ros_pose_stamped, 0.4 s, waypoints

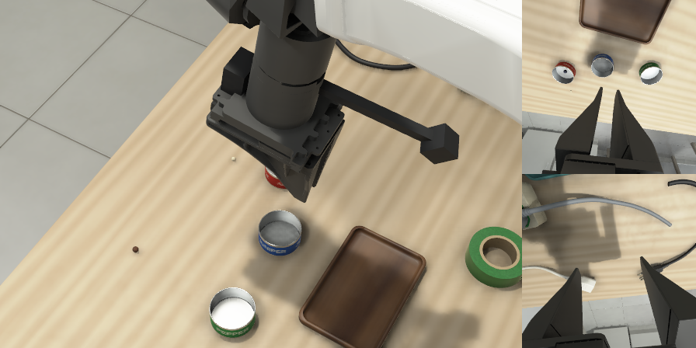R 394 -294 122, 3 2 -100, -7 100 2, 75. L 339 197 130, 15 1 -99, -1 100 1, 17. Camera 178 572 691, 29 -52 -80, -87 -49 1
right_pose: {position: {x: 0.3935, y: -0.2940, z: 0.1219}, orientation: {x: -0.034, y: 0.999, z: 0.011, w: 0.014}}
right_gripper: {position: 0.0750}
left_pose: {position: {x: 0.3389, y: 0.1966, z: 0.1304}, orientation: {x: -0.005, y: 0.997, z: 0.003, w: 0.074}}
left_gripper: {position: 0.0171}

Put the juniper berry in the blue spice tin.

left_pose: {position: {x: 0.3966, y: 0.1111, z: 0.0603}, orientation: {x: -0.002, y: 0.990, z: 0.006, w: 0.141}}
